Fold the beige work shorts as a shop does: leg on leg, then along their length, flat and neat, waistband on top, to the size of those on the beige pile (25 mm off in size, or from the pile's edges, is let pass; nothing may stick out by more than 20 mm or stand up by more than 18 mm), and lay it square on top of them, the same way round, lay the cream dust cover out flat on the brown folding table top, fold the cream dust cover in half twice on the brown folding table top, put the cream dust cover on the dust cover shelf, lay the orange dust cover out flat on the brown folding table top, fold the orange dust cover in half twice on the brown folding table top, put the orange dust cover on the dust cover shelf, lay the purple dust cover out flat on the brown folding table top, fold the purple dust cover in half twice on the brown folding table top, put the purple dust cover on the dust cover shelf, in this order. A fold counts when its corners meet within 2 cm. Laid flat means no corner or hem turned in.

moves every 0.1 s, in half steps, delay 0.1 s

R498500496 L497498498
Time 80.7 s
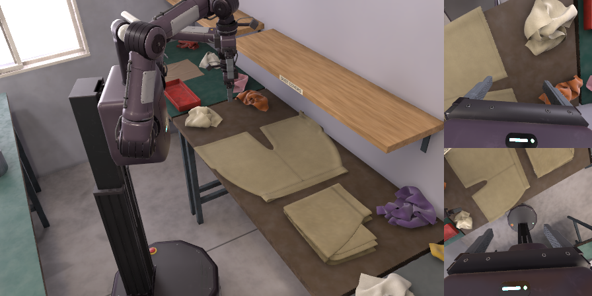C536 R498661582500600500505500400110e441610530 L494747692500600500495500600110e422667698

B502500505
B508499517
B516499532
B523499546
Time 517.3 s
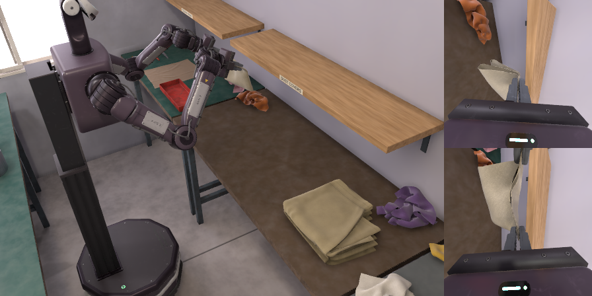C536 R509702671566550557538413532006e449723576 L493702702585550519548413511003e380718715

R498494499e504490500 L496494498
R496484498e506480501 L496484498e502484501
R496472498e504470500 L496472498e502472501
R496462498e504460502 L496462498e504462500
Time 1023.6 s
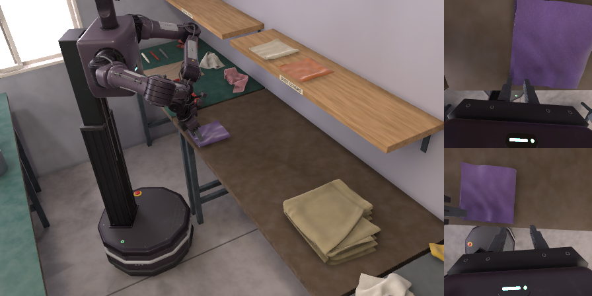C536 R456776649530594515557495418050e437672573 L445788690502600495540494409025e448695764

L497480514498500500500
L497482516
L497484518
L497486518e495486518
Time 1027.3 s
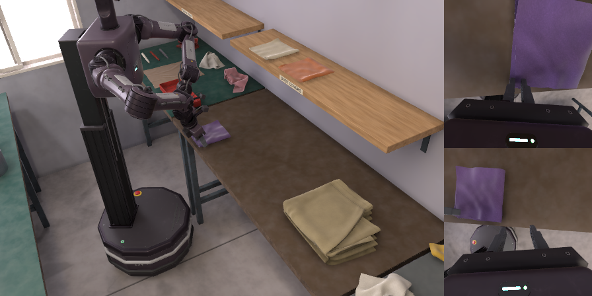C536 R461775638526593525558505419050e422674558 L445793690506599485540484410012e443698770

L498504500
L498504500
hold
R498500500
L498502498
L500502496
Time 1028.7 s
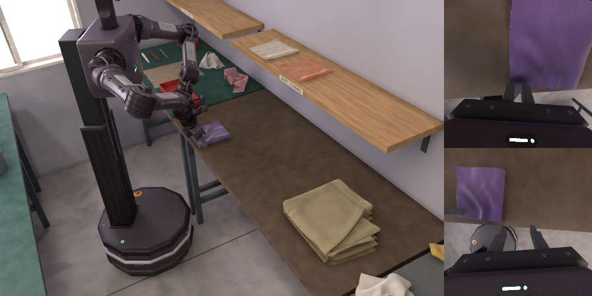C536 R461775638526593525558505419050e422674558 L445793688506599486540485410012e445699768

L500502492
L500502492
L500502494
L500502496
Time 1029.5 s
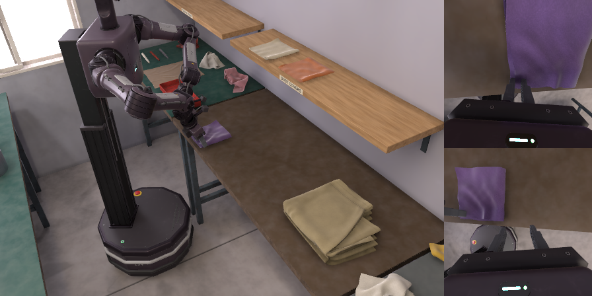C536 R461775638526593525558505419050e422674558 L446793686506599485540484410012e445699766

L498502500
L498504502502500500509
L498504500506500504500
L498506498508500506509
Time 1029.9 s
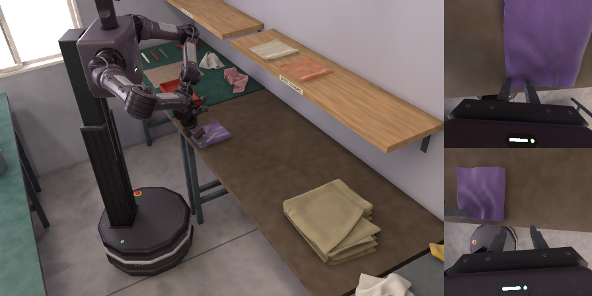C536 R461775638526593525558505419050e422674558 L446793685506599486540485409029e446699764

L500504494508498504500
L500504494508498504509
L502504492
L502504494504500502509
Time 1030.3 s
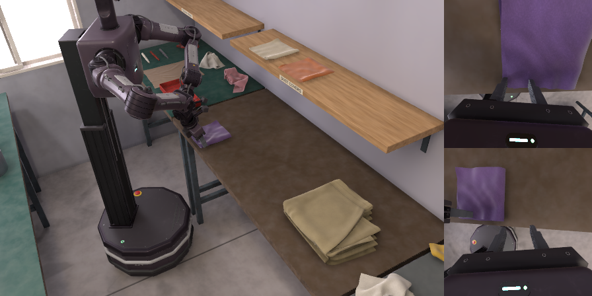C536 R461775638526593525558505419050e422674558 L447793683503600492541492409047e449700758

L503504490
L502504492502500502509
L503502490
L502502492500500502508
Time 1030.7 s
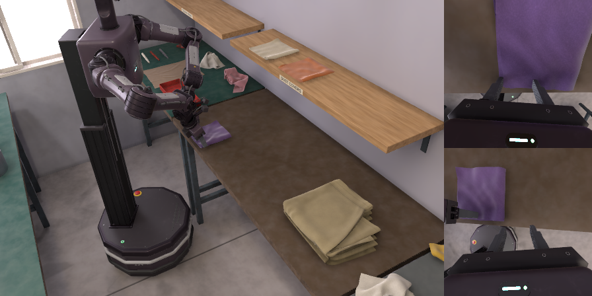C536 R461775638526593525558505419050e422674558 L447793682502600495541495409065e450700754

L504502492500500500500
L502502494500500500509
L503502490
L504502492500500500509
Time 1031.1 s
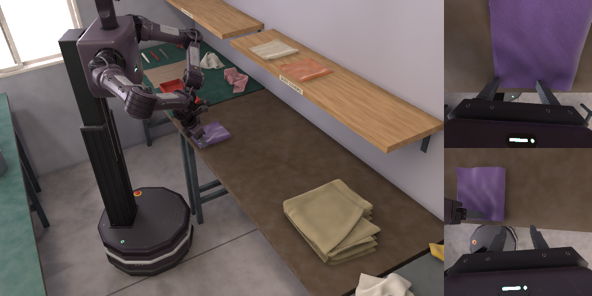C536 R461775638526593525558505419050e422674558 L448793680501600496541496409082e451700752

L503502490
L502502492500500500509
L503502490
L502502492498500500508
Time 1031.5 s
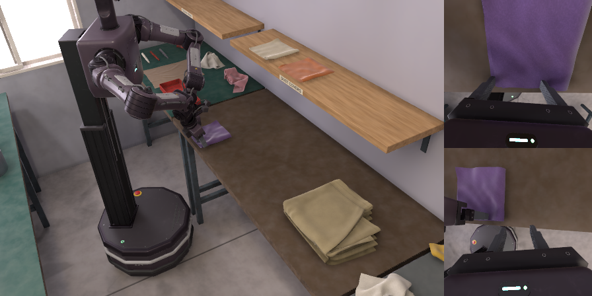C536 R461775638526593525558505419050e422674558 L449793678501600497541497409100e451700749

L503502490
L502502492
L503502490
L503502490
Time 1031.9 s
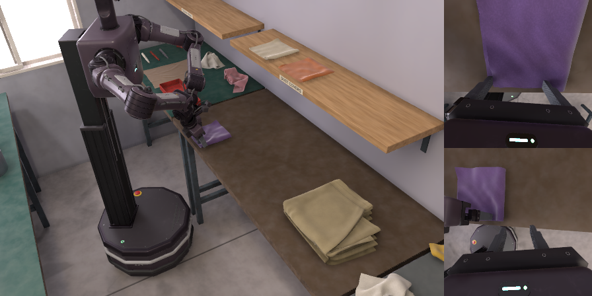C536 R461775638526593525558505419050e422674558 L450793676500600497541497409108e452700747

hold
hold
hold
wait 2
R500500504502500506500 L498504498500500500500
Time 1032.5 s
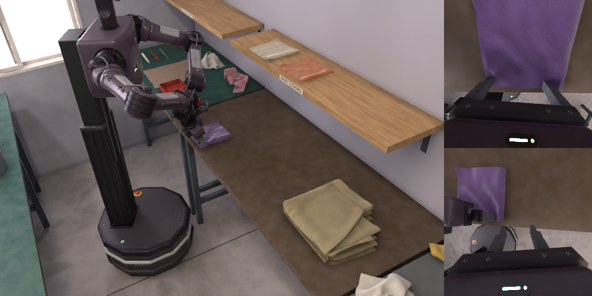C536 R461775638526593525558505419050e422674558 L451793675500600497541497409108e452701746

R500502508505498514492 L498506498502500500500
R505504512505498522500
R505504516507496526486 L500504500498500500495
R505502518509496528500
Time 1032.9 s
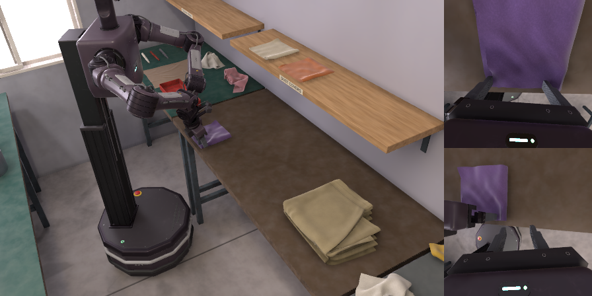C536 R462776640514595529558516420039e426674561 L451794675500600499541499409108e452701745

R505504518510498530494 L498504500498500500490
R505504518510498530500 L498504502498500500490
R503506520512496529492 L496504502498500500497
R501506522511496527500 L496504504
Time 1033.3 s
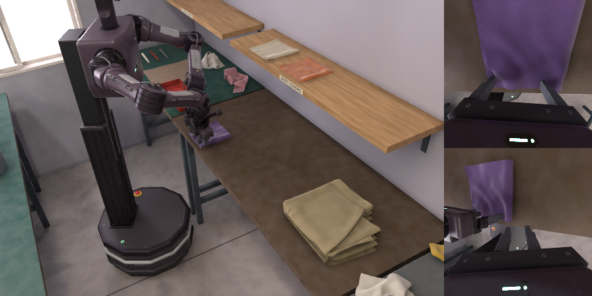C536 R463777644492593536554535423024e431676567 L451794675499600499541499409096e452701745

R499508524513498525492 L496504506500500500495
R497508524515500523500 L494504506
R495510522515500521495 L494504506
R491510522515500517500e515518521
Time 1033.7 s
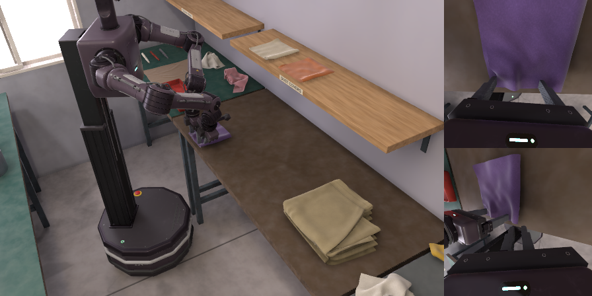C536 R463779649474585546546553429009e436680572 L450794675500600499541499409091e452701746

R489510523515502513500 L494504508
R489510521515504509500
R489512521512504507491 L496504506498500500504
R487512521510504505500
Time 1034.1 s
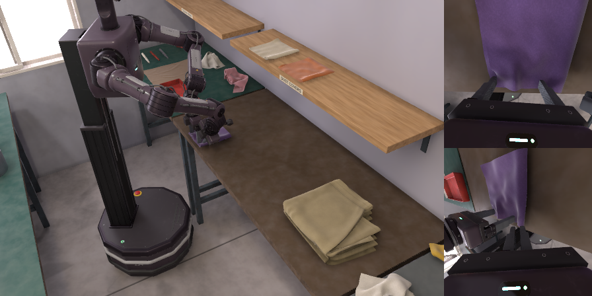C536 R461782653466576555539565435002e436685574 L450794676500600499541499409091e452701747

R489510523510502505500 L496506504500500500500
R493508516508502504500
R495506510504502502500 L496504504500500500497
hold
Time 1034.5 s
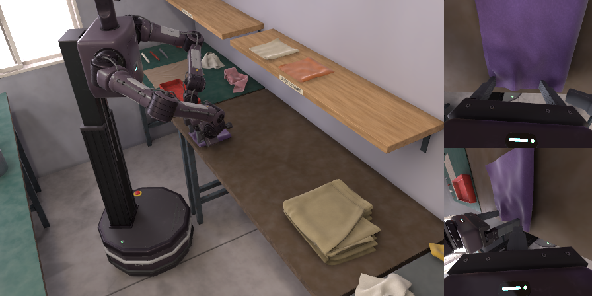C536 R459785657465571561536570439000e436688574 L450794676500600499541499409094e452701746

hold
R496500502500500500500
R496504504
R498506504
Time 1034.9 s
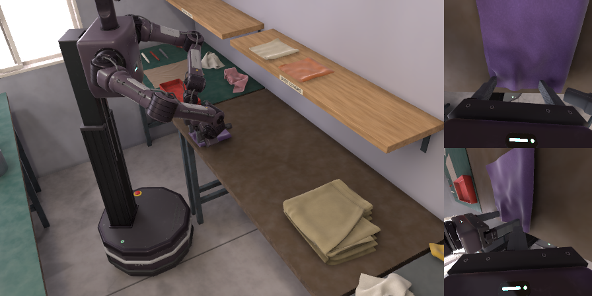C536 R459785657465571561536571439000e436689575 L450794676500600499541499409092e452701746

R498506502
R498508502 L496504504
R498508502
R498506502
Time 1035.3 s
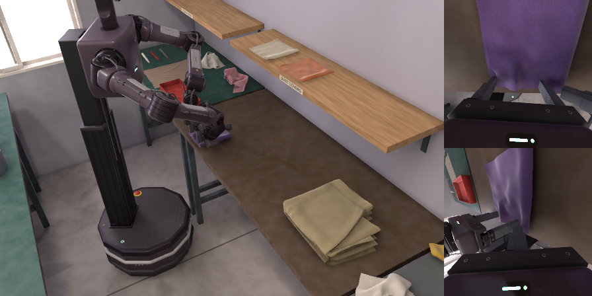C536 R459787658465571561536571439000e436690575 L450794676500600499541499409091e452701747

R498508502
R498508500
R500508498
R500506498
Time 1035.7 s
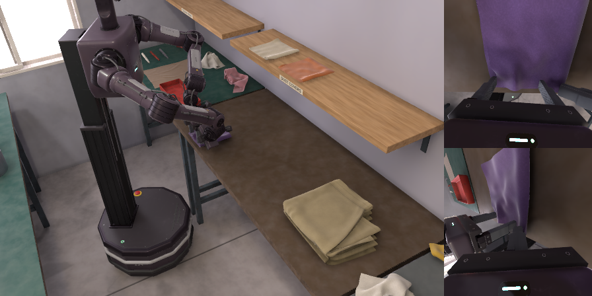C536 R459789658465571561536571439000e437691576 L450794676500600499541499409091e452701747

R500506498
R500508498
R500508498
R502506496
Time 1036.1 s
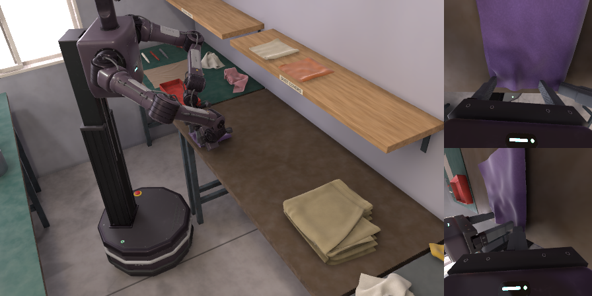C536 R459791657465571561535571439000e437692577 L450794676500600499541499409091e452701747

R502506496
R500506498
hold
hold
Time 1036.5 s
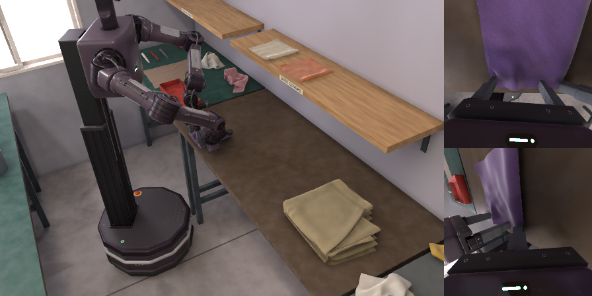C536 R460792656465571561536571439000e437692577 L450794676500600499541499409091e452701747

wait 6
L496498502
L496492502498500500497e504488498
L498482502e506480502
L498474504500500500490e508476504
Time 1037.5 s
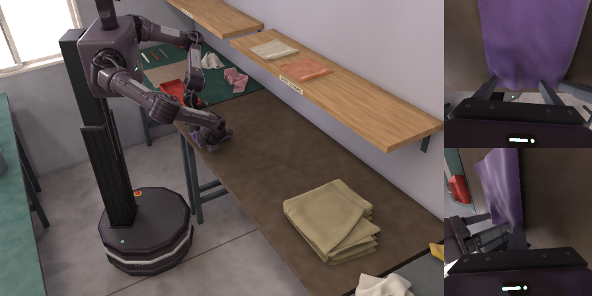C536 R460792656465571561536571439000e437692577 L450793676500600498541499409091e453698747

L497476510500500500500e507476510
R498496500 L493480518498500500495e503478518
L493484522e499482526
R498496502 L493486524498500498494
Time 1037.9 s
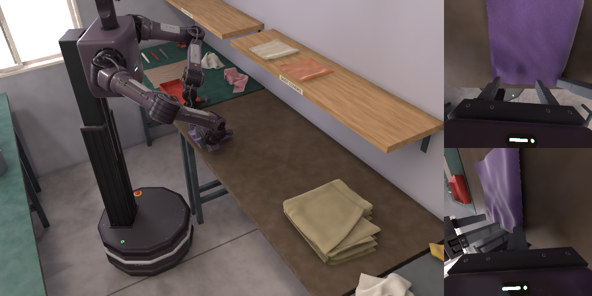C536 R460792656465571561536571439000e437692577 L449788679500600498541498409076e454694750

R498496502 L493488524498500498500
R498496500 L491490526498500498496
R500494500 L493490526
R500494500 L493492526498500500494
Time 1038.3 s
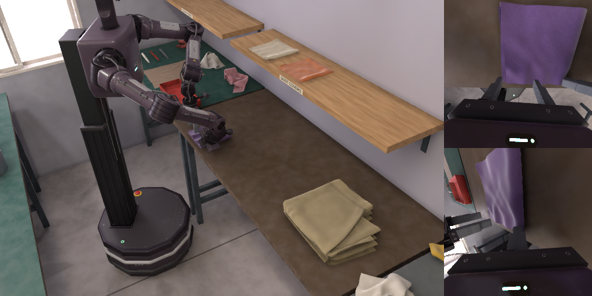C536 R460791656465571561536571439000e437691577 L448785684501600496541496409066e452692757

R498494500 L493492526496500500500
R498492500 L493492526498500498493
R498492500 L491492526498500498500
R498490498500500500514 L491492526498500500493
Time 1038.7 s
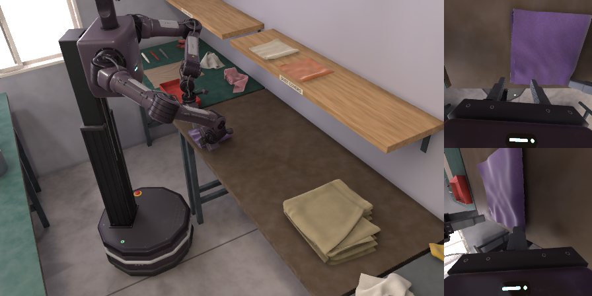C536 R460790656465571561536571439000e436691576 L447784690502600494541494409053e449691765

R498486496498500494509 L491492524
R498482492493502488515 L493492520
R495480488489502481500 L493494516
R497478488485502475520e485470473 L493496510500500500495
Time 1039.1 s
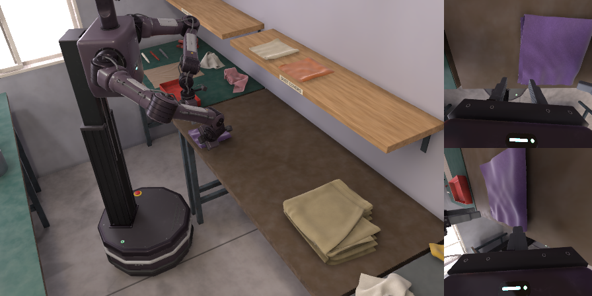C536 R460787654470575559539566436002e434687571 L446782695502600493541493409046e446689770

R497480486485504473500e483470473 L496496508
R497482486485504473504 L496498506500500500495
R497482486483504473500 L496498504
R497482486482504471506 L496498504
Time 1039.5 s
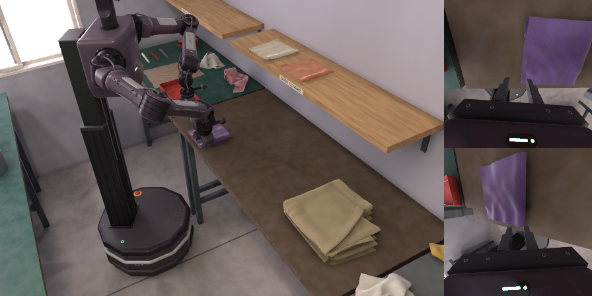C536 R460783651488586549549548428024e429681565 L445782697502600493541493409036e446689771

R495482486484504471500 L498498504
R495482488485504473500
R497486490489502481500 L498498502
R498492494493500488500
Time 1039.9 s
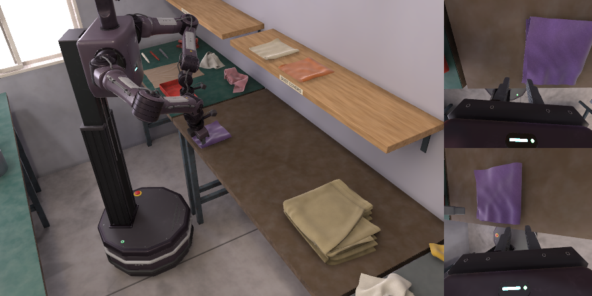C536 R459779648509592539555528422030e425679561 L445781697502600493541493409036e445689772

R500496498
hold
hold
hold
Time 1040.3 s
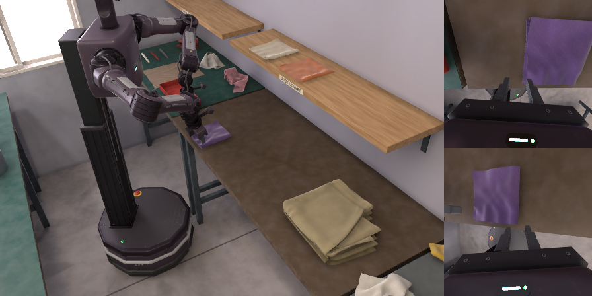C536 R460778648511592537556525421030e425679561 L445781697502600493541493409036e445689772

L498500494
L499500488500500500496
L499502482
L499504476
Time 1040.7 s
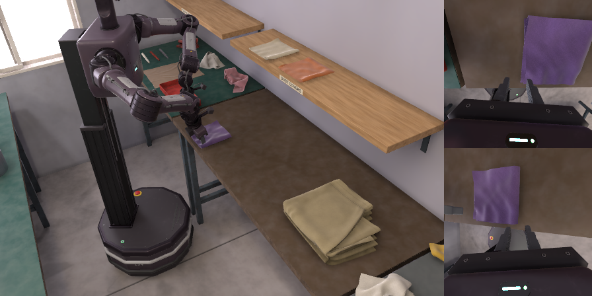C536 R460778648511592537556525421030e425679561 L445782695501600493541493409033e447689769

L501504476502500500500
L501506476
L499510478
L499512480
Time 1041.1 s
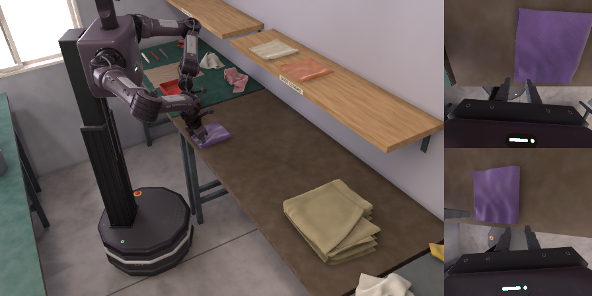C536 R460778648511592537556525421030e425679561 L445784689501600494541494409032e449691763

L501516484
L499520488
L500522494
L500522498e503502490
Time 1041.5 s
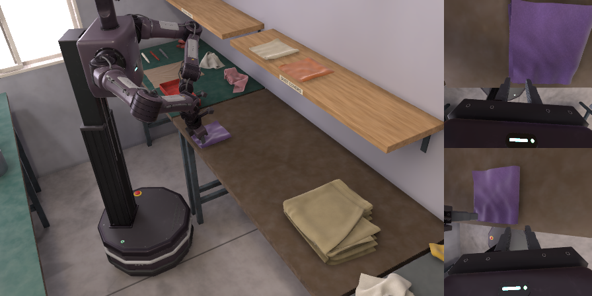C536 R460778648511592537556525421030e425679561 L446788686501600494541494409032e450694760

L498516502e502502492
L498510500
L498506502
L498506502
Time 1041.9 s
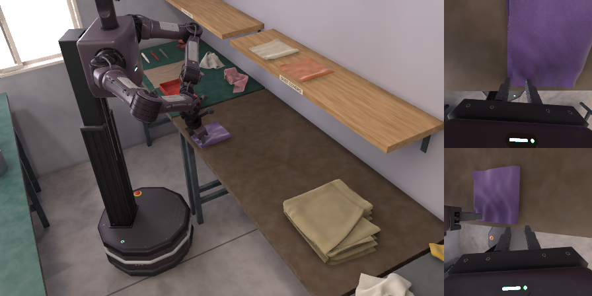C536 R460778648511592537556525421030e425679561 L446791686501600494541494409032e450695759

L498508502
L498508500
L498508500
L498508500
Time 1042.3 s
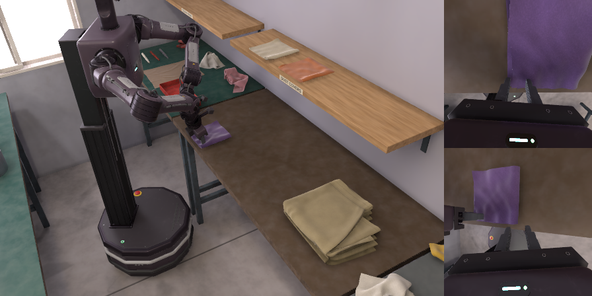C536 R460778648511592537556525421030e425679561 L446793686501600494541494409032e450696759

L498506502
L498504502
hold
hold
L498502502500500500495
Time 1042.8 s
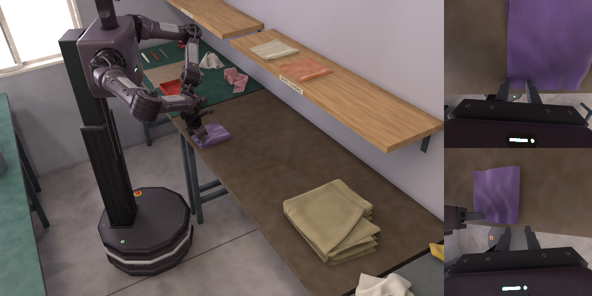C536 R460778648511592537556525421030e425679561 L446794686501600494541494409032e450696759

hold
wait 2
L498502500
hold
L498502502500500500497
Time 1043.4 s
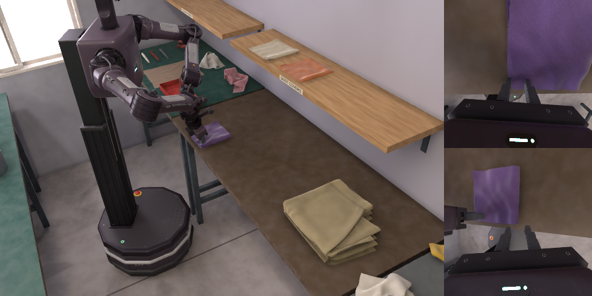C536 R460778648511592537556525421030e425679561 L446794686502600494541494409028e450696759

L498502502500500500497
L496502504
L496502506
L496502506
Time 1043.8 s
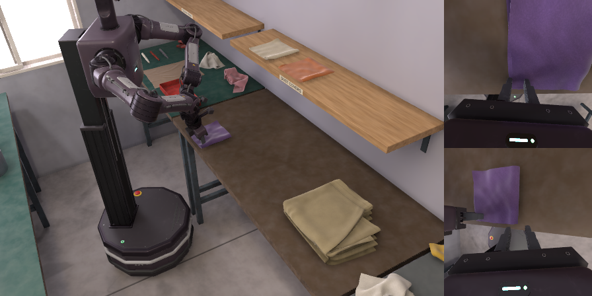C536 R460778648511592537556525421030e425679561 L446794687502600494541494409025e450696759

hold
L496500504
L496494504
L498488502
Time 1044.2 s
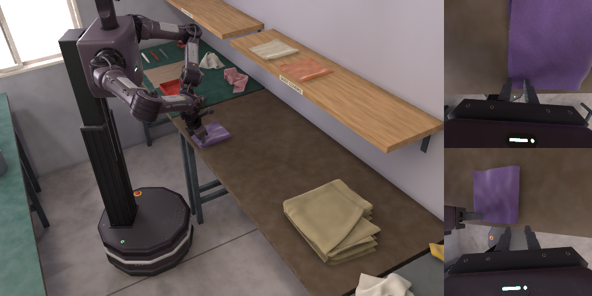C536 R460778648511592537556525421030e425679561 L445793687501600494540494409025e450696760

L500480500
L500476502500500500508
L498476506
L498478508500500500514
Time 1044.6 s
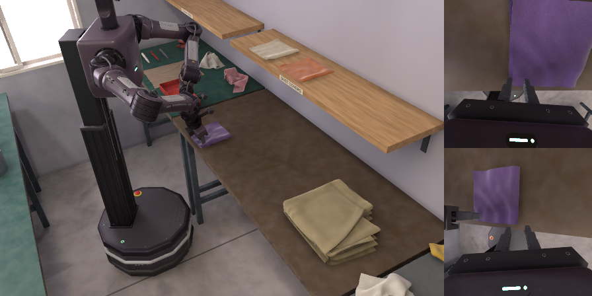C536 R460778648511592537556525421030e425679561 L445789688501600494540494409025e450694761

L501480510
L501480512500500500519
L501480514
L501482514498500500507
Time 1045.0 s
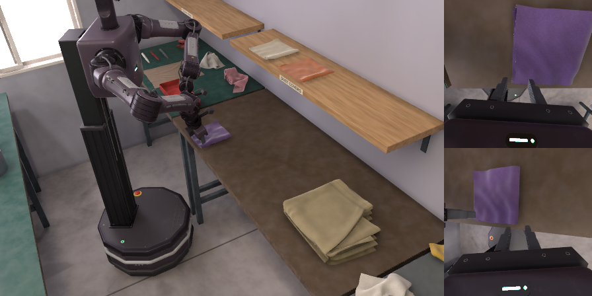C536 R460778648511592537556525421030e425679561 L446784690501600494541494409044e449691763

L503484514498500498500
L503486512
L501490510
L500494506
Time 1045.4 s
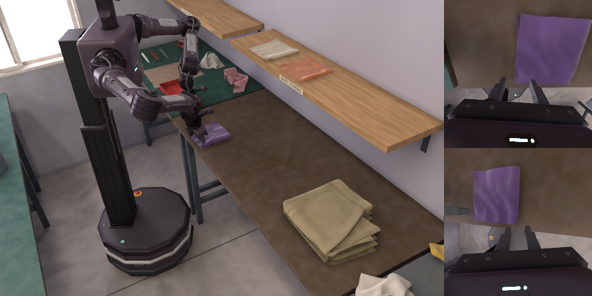C536 R460778648511592537556525421030e425679561 L447782693502600493541493409051e448689767

hold
hold
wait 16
L494500500500500502500
L488500499502498504500
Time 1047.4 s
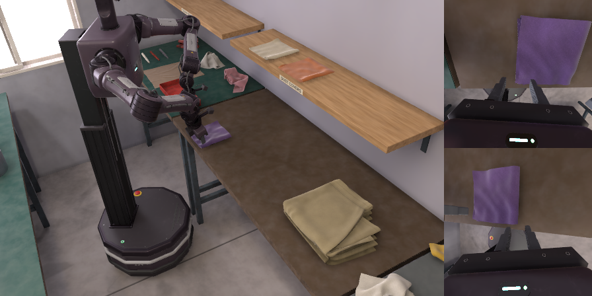C536 R460778648511592537556525421030e425679561 L447781693502600494541493409051e448689767

L484500495502498506500
L479502491504498506496
L477504489504496506500e515496473
L477504489504496508500e515494473
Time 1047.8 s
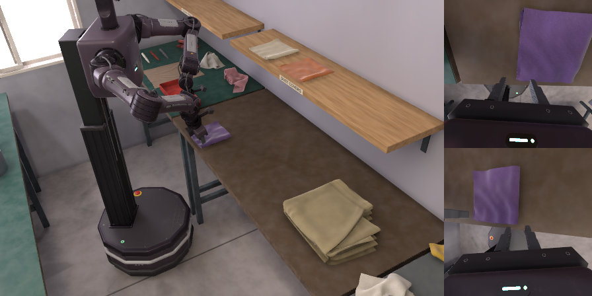C536 R460778648511592537556525421030e425679561 L443782691498600496542497409051e450690763

L480506491504498508506e513496475
L479508491502498506494e511496475
L482510493502498506500
L484514495502498506500
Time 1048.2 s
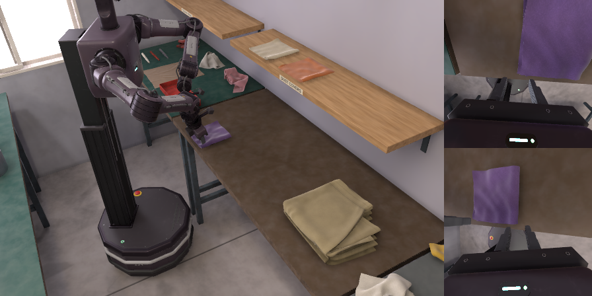C536 R460778648511592537556525421030e425679561 L439783689493600498544502410047e452689759

L488518497502498504504
L492520498502500500514
L496520500
L496520500
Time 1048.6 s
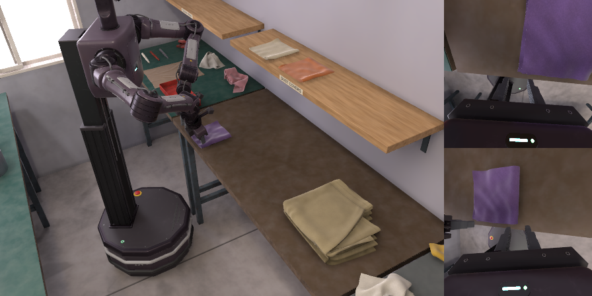C536 R460778648511592537556525421030e425679561 L437788688490600500545505411040e453692755

L498516500
L498510500498500500503
L498504500498500500494
L498500502
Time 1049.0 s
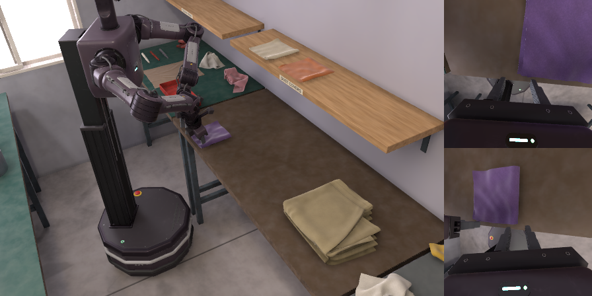C536 R460778648511592537556525421030e425679561 L437791688490600500545504411055e452694755

hold
hold
hold
hold
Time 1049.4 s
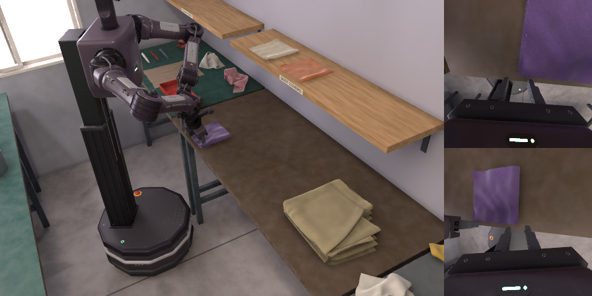C536 R460778648511592537556525421030e425679561 L437791688490600500545504411041e452694755

L500500500
L500502500
L502504500
L502506502
L500506502
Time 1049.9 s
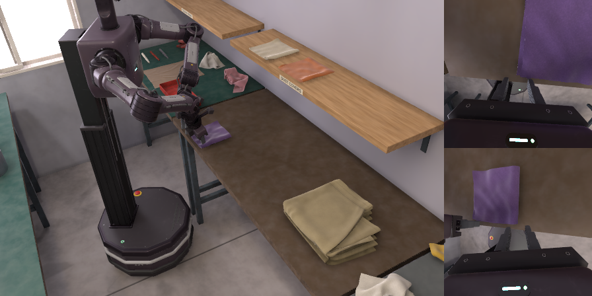C536 R460778648511592537556525421030e425679561 L437792688490600500545504411041e452694755

L500506502
L500506500
L498506500
L498506502
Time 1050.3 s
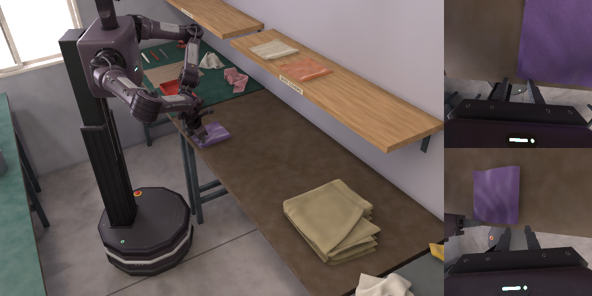C536 R460778648511592537556525421030e425679561 L438794688490600500545504411040e452695755

hold
hold
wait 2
L496504504
L494504508
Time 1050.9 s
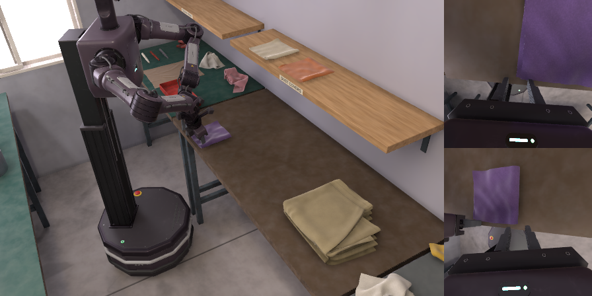C536 R460778648511592537556525421030e425679561 L438794688491600499545503411041e452695756

L493504510
L493504512
L493504512
L493504512
